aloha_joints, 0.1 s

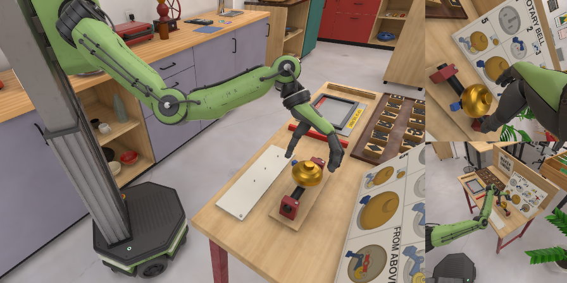R joints 36 46 69 -88 21, 500 -635 999, -33 -26 -91, 62 -79 0, 88, tips 15 -4 125, 21 97 125, 4 101 126, -12 101 122. Torso joints 738. Base. Camera 123 -966 1416, 28 74 -61, 92 -39 -5
[0.622, 0.810, 1.198, -1.538, 0.363, 0.91, 0.015, -0.004, 0.125, 0.021, 0.097, 0.125, 0.004, 0.101, 0.126, -0.012, 0.101, 0.122, 0.738, 0.000, 0.000, 0.000]

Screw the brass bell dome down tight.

[0.580, 0.798, 1.196, -1.462, 0.300, 0.91, 0.015, -0.005, 0.125, 0.021, 0.097, 0.126, 0.004, 0.100, 0.126, -0.012, 0.100, 0.122, 0.738, 0.000, 0.000, 0.000]
